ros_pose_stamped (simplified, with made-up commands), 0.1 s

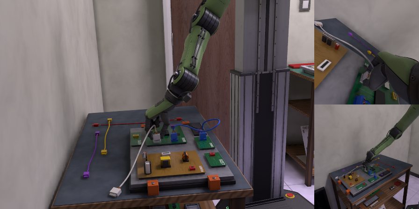R 268 -615 838, -6 0 -100, -24 -97 1, 7, tips 11 33 123, 15 66 125, 7 45 63, -10 43 56. Base. Camera 1372 -864 1271, -94 22 -27, 24 97 -5
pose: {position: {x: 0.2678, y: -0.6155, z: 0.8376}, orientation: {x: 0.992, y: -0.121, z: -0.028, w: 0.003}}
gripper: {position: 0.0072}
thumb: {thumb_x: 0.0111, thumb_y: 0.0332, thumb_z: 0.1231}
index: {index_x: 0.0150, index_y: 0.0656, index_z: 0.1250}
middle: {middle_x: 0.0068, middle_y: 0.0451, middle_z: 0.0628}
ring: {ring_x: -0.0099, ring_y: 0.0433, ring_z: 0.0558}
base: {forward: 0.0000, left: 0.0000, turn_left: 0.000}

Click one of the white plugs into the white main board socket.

pose: {position: {x: 0.2641, y: -0.6140, z: 0.8299}, orientation: {x: 0.992, y: -0.122, z: -0.030, w: -0.002}}
gripper: {position: 0.0000}
thumb: {thumb_x: 0.0209, thumb_y: 0.0756, thumb_z: 0.0993}
index: {index_x: 0.0247, index_y: 0.0202, index_z: 0.0990}
middle: {middle_x: 0.0067, middle_y: 0.0451, middle_z: 0.0629}
ring: {ring_x: -0.0099, ring_y: 0.0434, ring_z: 0.0558}
